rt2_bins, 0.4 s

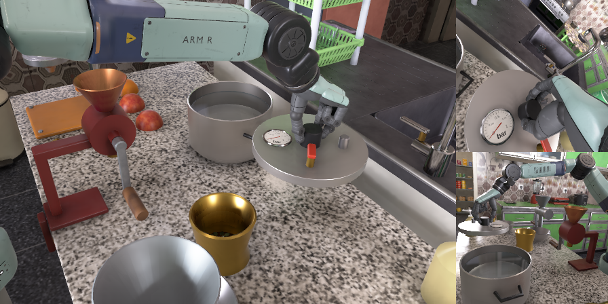R 598 352 970, 0 0 -100, 64 77 0, 30, tips 15 25 124, 24 69 125, 5 71 125, -10 43 56, -22 42 51. Camera 646 -292 1365, -25 78 -58, 95 32 2

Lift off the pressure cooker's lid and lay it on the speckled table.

0 136 122 64 128 129 125 214 128 128 128 128 128 128 128 128 128 128 128 128 128 128 128
